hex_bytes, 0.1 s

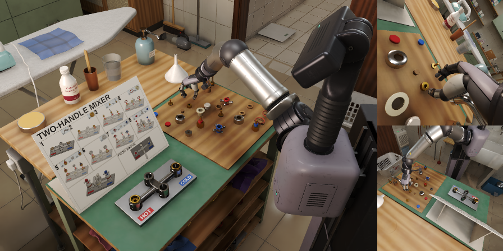R -4 931 1222, 0 100 0, -92 0 39, 29, tips 13 19 104, 20 60 105, 5 61 105, -9 34 55. Base. Camera 1000, -1 67 74, 100 1 0

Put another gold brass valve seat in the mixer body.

800801848800800800A3A800800800800800800800800800800800800800800800
